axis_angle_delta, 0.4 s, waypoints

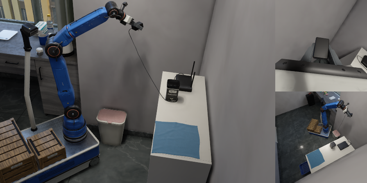R 781 -234 1272, 80 -8 -60, -4 -100 9, 49. Camera -439 -1791 2121, 51 63 -59, 80 -59 6

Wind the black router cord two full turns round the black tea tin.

position: 0.8 3.1 0.6; rotation: 0.07 -0.05 1.00 4.1; gripper: 4.0
